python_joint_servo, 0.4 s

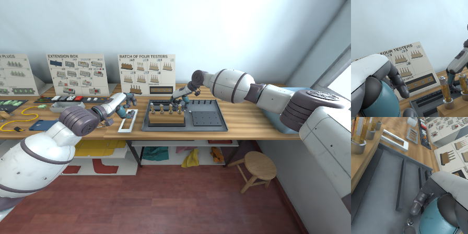R joints 108 30 -87 74 103 -52 -40, 853 -24 15, 0 1 -100, 27 96 1, 12, tips 24 35 133, 26 81 136, 9 54 92. L joints 42 51 -14 128 34 -45 43, 703 217 134, 45 -39 -80, -85 7 -51, 10, tips 24 -36 133, 26 -80 135, 9 -54 93. Torso joints 391. Base. Head 0 45. Camera 232 0 543, 71 0 -71, 0 -100 0
right.servo_j([1.878, 0.524, -1.526, 1.283, 1.803, -0.909, -0.690])
right.gripper.move(0.012)
right.move_thumb(0.024, 0.035, 0.133)
right.move_index(0.026, 0.081, 0.136)
right.move_middle(0.009, 0.054, 0.092)
left.servo_j([0.725, 0.893, -0.248, 2.235, 0.586, -0.788, 0.751])
left.gripper.move(0.010)
left.move_thumb(0.024, -0.036, 0.133)
left.move_index(0.026, -0.080, 0.135)
left.move_middle(0.009, -0.054, 0.093)
torso.move(0.391)
base.move(0.000, 0.000, 0.000)
head.move(0.000, 0.786)

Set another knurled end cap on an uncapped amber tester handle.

right.gripper.move(0.005)
right.move_thumb(0.024, 0.039, 0.133)
right.move_index(0.027, 0.075, 0.136)
left.gripper.move(0.011)
